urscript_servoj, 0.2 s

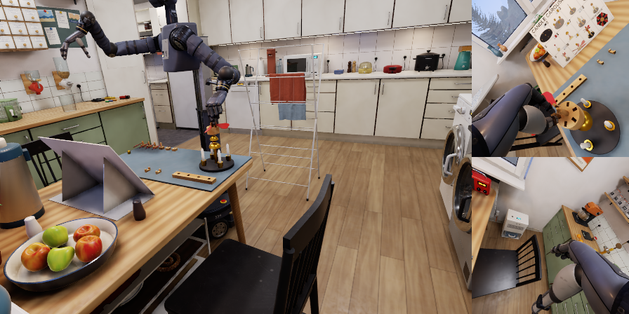R joints 85 19 -57 90 49 -103 54, 608 -59 1314, 0 0 -100, 100 1 0, 96, tips 15 -12 123, 21 106 124, 4 106 125, -13 107 122, -28 104 102. L joints -43 26 70 97 66 -65 -32, 149 676 985, -3 4 -100, -91 -41 1, 0, tips 16 -39 125, 16 -56 126, 6 -45 63, -10 -43 56, -22 -42 51. Torso joints 866. Base. Camera 681 1790 1270, -46 -82 -35, -86 51 -7
servoj([1.4802, 0.3243, -0.9901, 1.5732, 0.8639, -1.7993, 0.9474]) # right
rq_move(0) # right
set_thumb([0.015, -0.012, 0.123]) # right
set_index([0.021, 0.106, 0.124]) # right
set_middle([0.004, 0.106, 0.125]) # right
set_ring([-0.013, 0.107, 0.122]) # right
set_little([-0.028, 0.104, 0.102]) # right
servoj([-0.7539, 0.4494, 1.2197, 1.6928, 1.1440, -1.1368, -0.5531]) # left
rq_move(255) # left
set_thumb([0.016, -0.039, 0.125]) # left
set_index([0.016, -0.056, 0.126]) # left
set_middle([0.006, -0.045, 0.063]) # left
set_ring([-0.010, -0.043, 0.056]) # left
set_little([-0.022, -0.042, 0.051]) # left
set_torso([0.866])
set_base([0.000, 0.000, 0.0000])

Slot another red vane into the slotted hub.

servoj([-0.7530, 0.4486, 1.2205, 1.6921, 1.1388, -1.1354, -0.5472]) # left
set_thumb([0.017, -0.037, 0.125]) # left
set_index([0.017, -0.058, 0.126]) # left
set_ring([-0.011, -0.042, 0.056]) # left
set_base([0.000, 0.000, 0.0003])
